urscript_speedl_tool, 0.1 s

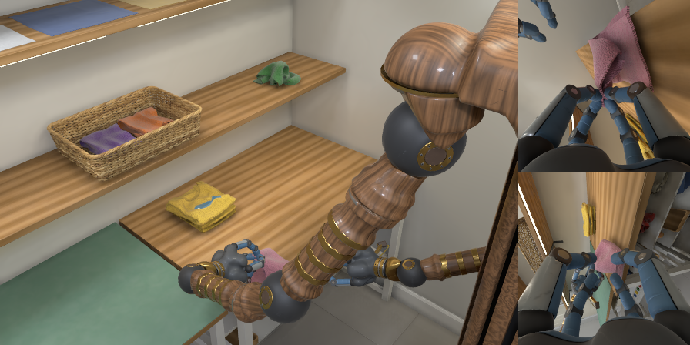R 180 1095 1158, -77 31 55, -23 67 -70, 44, tips 0 -32 179, 31 0 179, 0 31 178, -31 0 179. L -39 1111 1183, 60 39 69, -3 88 -47, 8, tips 0 14 175, 11 -4 174, 0 -13 174, -14 0 174. Base. Camera 1196, -2 55 83, 100 3 0

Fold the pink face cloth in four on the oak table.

speedl(in_tool([0.000, 0.000, 0.000, 0.00, 0.00, 0.00]), a=5) # right
rq_move(198) # right
set_thumb([0.000, 0.000, 0.000]) # right
set_index([0.000, 0.000, 0.000]) # right
set_middle([0.000, 0.000, 0.000]) # right
set_ring([0.000, 0.000, 0.000]) # right
speedl(in_tool([0.012, -0.015, -0.008, 0.07, -0.01, 0.42]), a=5) # left
rq_move(255) # left
set_thumb([0.000, 0.000, 0.000]) # left
set_index([0.000, 0.000, 0.000]) # left
set_middle([0.000, 0.000, 0.000]) # left
set_ring([0.000, 0.000, 0.000]) # left
set_base([0.000, 0.000, 0.00])
